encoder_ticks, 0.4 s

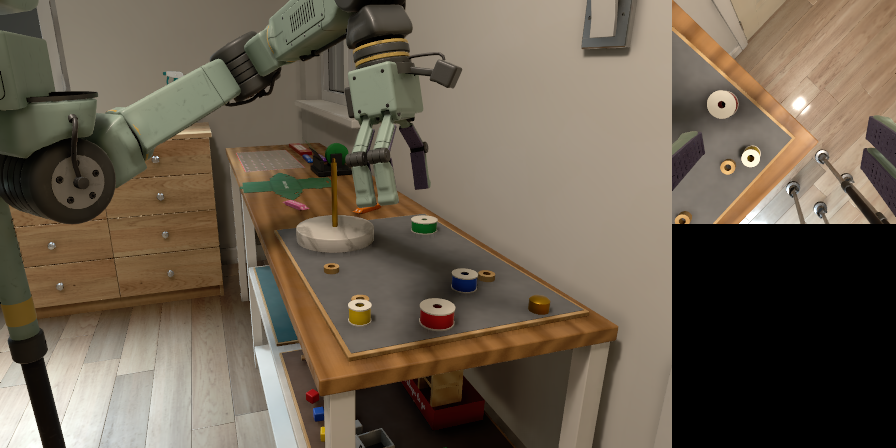R joints -38 109 68 111 66 89 -31, 627 -207 217, 8 -22 -97, -74 -66 8, 120. Torso joints 583. Base. Camera 382 -722 369, 29 91 -31, 95 -31 -2
1612,3291,2820,3306,2799,3063,1695,120,583,0,0,2048

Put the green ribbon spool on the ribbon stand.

1461,3232,2985,3076,3005,2957,1620,120,583,0,0,2048
